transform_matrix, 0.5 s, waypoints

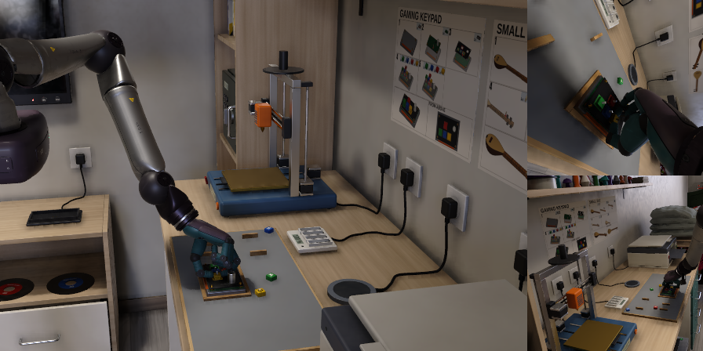R 481 -13 812, 0 -46 -89, 100 1 0, 6, tips 18 32 106, 18 60 107, 7 45 62, -10 43 56, -22 41 51. Base. Camera 312 -1215 1441, 21 93 -31, 98 -22 0
matrix: -0.007 1.000 0.004 0.481 0.889 0.008 -0.458 -0.013 -0.458 0.001 -0.889 0.812; gripper: 0.006; thumb: 0.018 0.032 0.106; index: 0.018 0.060 0.107; middle: 0.007 0.045 0.062; ring: -0.010 0.043 0.056; little: -0.022 0.041 0.051
base: 0.000 0.000 0.000

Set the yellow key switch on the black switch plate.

matrix: -0.008 1.000 0.003 0.480 0.888 0.009 -0.459 -0.013 -0.459 -0.001 -0.888 0.821; gripper: 0.013; thumb: 0.018 0.028 0.106; index: 0.017 0.066 0.109; ring: -0.011 0.043 0.055; little: -0.021 0.041 0.051
